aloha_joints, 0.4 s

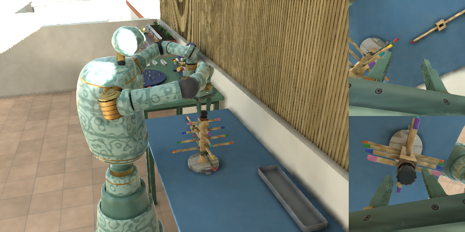R joints 107 -3 -98 78 135 -103 -22, 439 79 328, -1 -2 -100, -72 -69 2, 56. L joints 115 69 -99 124 138 -114 64, 375 305 358, -1 0 -100, 48 88 0, 58. Torso joints 364. Base. Camera 376 -1483 1058, -5 90 -44, 100 4 -3
[2.004, 1.207, -1.736, 2.170, 2.417, -1.996, 1.119, 0.53, 1.859, -0.058, -1.706, 1.355, 2.355, -1.800, -0.380, 0.51, 0.364, 0.000, 0.000, 0.000]

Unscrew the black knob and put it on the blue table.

[2.004, 1.207, -1.736, 2.170, 2.417, -1.997, 1.119, 0.53, 1.981, -0.088, -1.873, 1.353, 2.441, -1.617, 0.374, 0.51, 0.364, 0.000, 0.000, 0.000]
